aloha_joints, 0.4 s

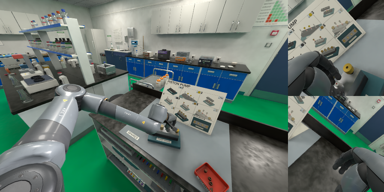R joints 36 126 -45 112 -76 41 -154, 489 -415 222, 0 1 -100, 97 -22 0, 56, tips 17 11 124, 27 83 125, 6 83 124, -16 83 121. L joints 81 65 -93 124 39 -51 79, 562 53 109, 6 -3 -100, -94 34 -7, 18, tips 17 -29 124, 25 -64 125, 6 -63 124, -13 -42 61. Torso joints 605. Base. Camera 133 36 583, 78 34 -52, 40 -92 0
[1.405, 1.128, -1.629, 2.156, 0.686, -0.895, 1.385, 0.19, 0.017, -0.029, 0.124, 0.025, -0.064, 0.125, 0.006, -0.063, 0.124, -0.013, -0.042, 0.061, 0.622, 2.193, -0.777, 1.953, -1.332, 0.718, -2.687, 0.58, 0.017, 0.011, 0.124, 0.027, 0.083, 0.125, 0.006, 0.083, 0.124, -0.016, 0.083, 0.121, 0.605, 0.000, 0.000, 0.000]

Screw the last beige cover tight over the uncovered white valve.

[1.442, 1.148, -1.604, 2.176, 0.752, -0.917, 1.360, 0.24, 0.017, -0.026, 0.124, 0.025, -0.068, 0.125, 0.006, -0.068, 0.124, -0.013, -0.041, 0.066, 0.622, 2.194, -0.778, 1.953, -1.331, 0.717, -2.688, 0.58, 0.017, 0.011, 0.124, 0.027, 0.082, 0.125, 0.006, 0.083, 0.124, -0.015, 0.084, 0.121, 0.605, 0.000, 0.000, 0.000]
